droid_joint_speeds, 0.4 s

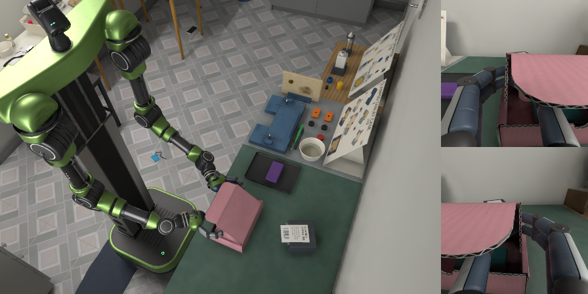R joints -10 -10 78 114 -37 -34, 570 -90 915, 100 6 -3, 6 -100 6, 0, tips 0 2 140, 12 17 145, -12 16 145. L joints -8 -10 78 114 -39 -33, 571 100 913, 100 -6 -3, -6 -100 -5, 0, tips 0 -4 139, 12 -19 145, -12 -19 145. Torso joints 721. Base. Camera 921 -590 2323, -31 51 -81, 90 43 -7

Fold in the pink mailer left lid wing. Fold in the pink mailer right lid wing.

[0.01, 0.01, -0.02, 0.02, -0.03, -0.03, 1.00, 0.000, -0.037, 0.022, 0.000, 0.050, 0.018, 0.000, 0.042, 0.017, 0.00, 0.00, 0.00, 0.00, 0.00, 0.00, 1.00, 0.000, 0.000, 0.000, 0.000, -0.004, 0.003, 0.000, 0.000, 0.000, 0.000, 0.000, 0.000, 0.000]
